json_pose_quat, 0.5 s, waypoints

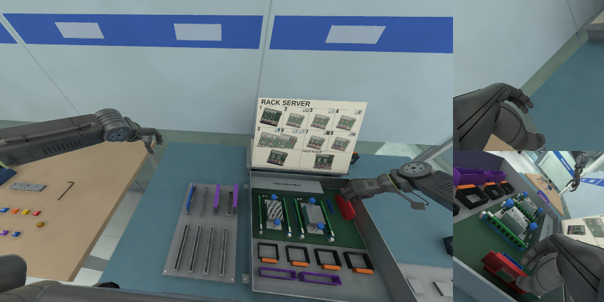R 447 -454 80, 6 2 -100, 7 100 2, 17, tips 13 24 104, 20 54 105, 5 55 105, -8 33 56, -18 33 49. L 540 323 213, 0 0 -100, -100 7 0, 42, tips 13 -12 105, 20 -67 105, 6 -66 106, -8 -34 56, -18 -33 50. Base. Camera 134 6 636, 69 6 -72, 8 -100 0
{"right": {"position": [0.447, -0.454, 0.080], "rotation": [0.028, 0.038, 0.999, 0.010], "gripper": 0.017, "thumb": [0.013, 0.024, 0.104], "index": [0.020, 0.054, 0.105], "middle": [0.005, 0.055, 0.105], "ring": [-0.008, 0.033, 0.056], "little": [-0.018, 0.033, 0.049]}, "left": {"position": [0.540, 0.323, 0.213], "rotation": [0.001, -0.681, 0.733, -0.001], "gripper": 0.042, "thumb": [0.013, -0.012, 0.105], "index": [0.020, -0.067, 0.105], "middle": [0.006, -0.066, 0.106], "ring": [-0.008, -0.034, 0.056], "little": [-0.018, -0.033, 0.050]}, "base": [0.000, 0.000, 0.000]}

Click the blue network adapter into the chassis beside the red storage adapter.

{"right": {"position": [0.485, -0.406, 0.153], "rotation": [0.019, 0.325, 0.946, 0.001], "thumb": [0.012, 0.025, 0.105], "middle": [0.005, 0.054, 0.105], "ring": [-0.009, 0.033, 0.056], "little": [-0.017, 0.033, 0.049]}, "left": {"position": [0.492, 0.262, 0.178], "rotation": [-0.001, -0.414, 0.910, -0.002], "gripper": 0.018, "thumb": [0.013, -0.025, 0.105], "index": [0.020, -0.054, 0.106], "middle": [0.006, -0.054, 0.106]}}
